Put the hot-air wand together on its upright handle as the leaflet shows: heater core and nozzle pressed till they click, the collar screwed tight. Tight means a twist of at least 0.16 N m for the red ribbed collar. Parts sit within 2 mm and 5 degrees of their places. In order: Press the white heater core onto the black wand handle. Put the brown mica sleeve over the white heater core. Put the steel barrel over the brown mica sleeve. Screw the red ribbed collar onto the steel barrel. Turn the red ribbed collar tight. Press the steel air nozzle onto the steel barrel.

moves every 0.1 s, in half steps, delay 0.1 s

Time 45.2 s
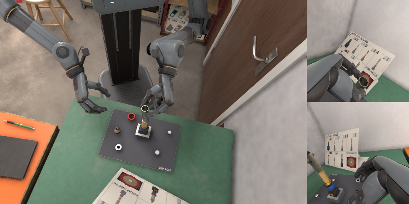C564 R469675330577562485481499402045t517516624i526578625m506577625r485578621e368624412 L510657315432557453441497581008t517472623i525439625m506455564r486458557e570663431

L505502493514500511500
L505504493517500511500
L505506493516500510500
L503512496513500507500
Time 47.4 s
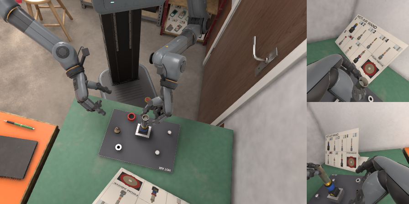C564 R469675330577562485481499402060t517496624i528598626m506547596r487546596e368624412 L511672314427556461442480579008t517472623i525439625m506455564r486458557e569663432

Rm500498493
Rm500500495r500500496
R502502499t500503501i500497501 Lt502488498i499513496
R511512499503502505500t500508502i499492501 Lt501496499i500504499
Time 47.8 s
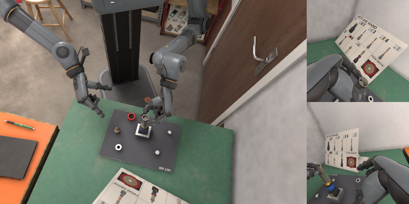C564 R469675330577562485481499402071t517487622i529605624m506543577r487540568e368624412 L511672314427556461442480579008t517472623i525439625m506455564r486458557e569663432

R520526499505502511500t500511502i499489501m500500499 Lt500501500i500499500
R531542500508504516500t500510501i499488500 Li500499500
R542556499511504521500t500511500i499489500 L501500502t500502500i500498500
R552568500514504527500t500510500i499489500 L511492508t500502500i500498500
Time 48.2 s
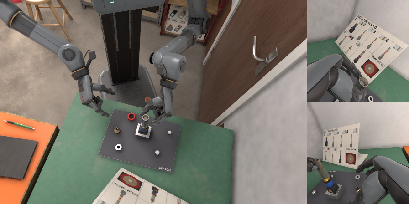C564 R473681330572568485479501402054t517498624i528593625m506544575r487540567e369627405 L511672314427556461442480579011t516474623i525437625m506455564r486458557e569663432

R558574499515504528500t500510500i499489500 L522486516t501506500i501493500m500500502r500501501
R556568500514504527500t500510500i500496500e564572445 L535482529t500511500i501488500m500501505r500501505
R548558502512502523500t500503500i500496500e560558456 L549484542498500496500t500509500m500500506r500502506
R535542502509502518500t500501500e548542471 L554496558494500492500t500504500m500500506r500502506
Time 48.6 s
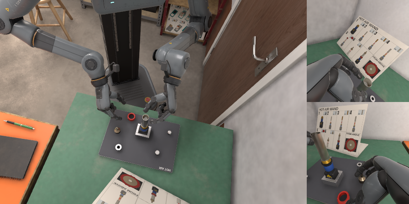C564 R484697330557582490475506403036t517510624i527580625m506544575r487540567e381643392 L515670317427556461442480579020t517480623i526430625m506456566r487458558e572662436

R523528502506502512500t500501500e536528482 L556512570490500489500t500501500m500500506r500501505
R510514502 L555520577489500488500
Rt500498500 L553522576491500487500
R500500500501500502500t500504499i500494499m500500499r500500499 L545522567492500488500m500500501r500500501
